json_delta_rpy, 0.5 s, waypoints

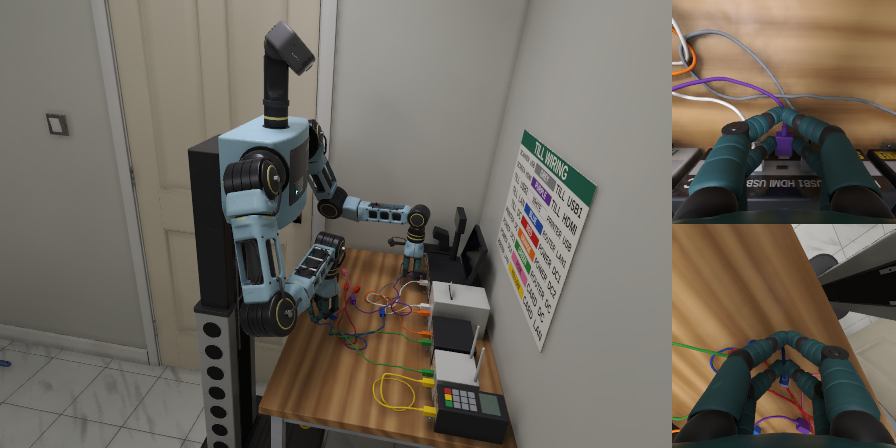R 204 -68 70, -5 -8 -100, -85 53 0, 0, tips 19 -1 131, 19 8 132, -19 5 132, -19 -5 132. L 459 277 50, -1 1 -100, 0 100 1, 0, tips 18 3 130, 19 -6 132, -19 -15 131, -19 15 131. Base. Camera 367 -1021 798, -13 90 -41, 98 17 6

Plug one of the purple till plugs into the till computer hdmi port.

{"right": {"position": {"x": 0.2, "y": 0.0, "z": 0.0}, "thumb": {"thumb_x": -0.1, "thumb_y": 29.3, "thumb_z": -21.8}, "index": {"index_x": 0.0, "index_y": -42.9, "index_z": -36.5}, "middle": {"middle_x": 0.0, "middle_y": -41.2, "middle_z": -36.7}, "ring": {"ring_x": 0.0, "ring_y": 41.5, "ring_z": -36.8}}, "left": {"position": {"x": 13.8, "y": -1.8, "z": 2.0}, "rotation": {"roll": -0.7, "pitch": 2.1, "yaw": 0.0}, "thumb": {"thumb_x": -0.2, "thumb_y": -26.8, "thumb_z": -18.9}, "index": {"index_x": 0.0, "index_y": 43.2, "index_z": -38.3}, "middle": {"middle_x": 0.0, "middle_y": 41.3, "middle_z": -30.6}, "ring": {"ring_x": 0.0, "ring_y": -42.6, "ring_z": -30.8}}}
